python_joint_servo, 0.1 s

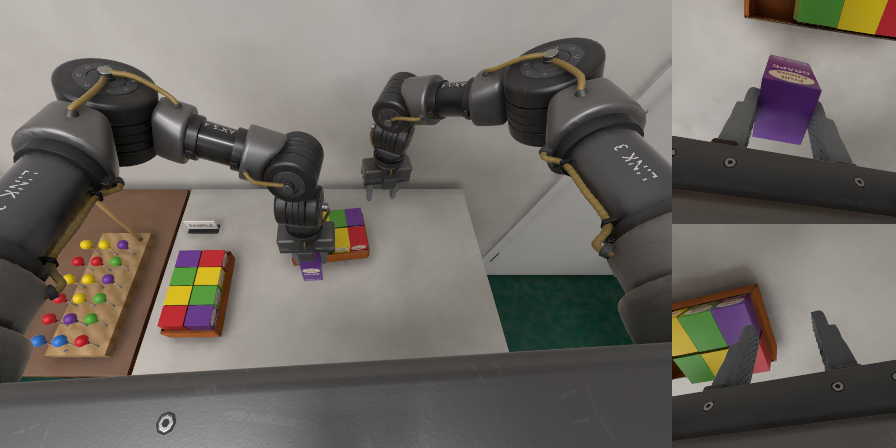R joints 86 10 -119 67 -61 7 -33, 595 -150 147, 0 0 -100, 6 -100 0, 52. L joints 85 4 -112 105 -69 -11 8, 411 35 164, 1 -2 -100, -3 -100 2, 46. Torso joints 894. Base. Head -3 58. Camera 118 -5 776, 53 -3 -85, -6 -100 0
right.servo_j([1.504, 0.173, -2.074, 1.174, -1.068, 0.127, -0.584])
right.gripper.move(0.052)
left.servo_j([1.478, 0.066, -1.949, 1.825, -1.201, -0.193, 0.137])
left.gripper.move(0.046)
torso.move(0.894)
base.move(0.000, 0.000, 0.000)
head.move(-0.056, 1.014)

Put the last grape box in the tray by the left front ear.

right.servo_j([1.506, 0.174, -2.073, 1.176, -1.069, 0.127, -0.583])
left.servo_j([1.493, 0.122, -1.954, 1.672, -1.160, -0.122, 0.005])
left.gripper.move(0.044)
torso.move(0.893)
head.move(-0.057, 1.011)
